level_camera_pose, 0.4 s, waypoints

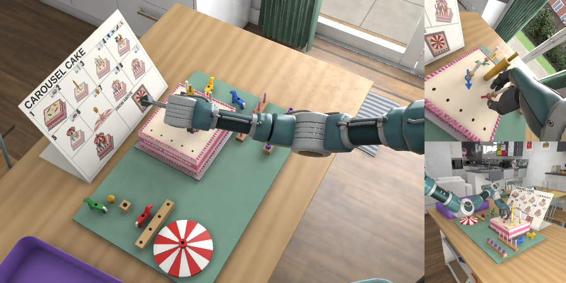R -51 1029 767, 1 100 2, 35 -2 93, 26, tips 15 26 125, 24 67 126, 6 67 126, -10 41 64, -22 39 58. Base. Camera 1143, 0 82 57, 100 0 0
R487757442501600502535498593026t500500500i500500500m500500500r500500500l500500500 B500500500

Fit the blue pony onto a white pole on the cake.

R488738443501600501536499593027i499501500r500500502l501500502
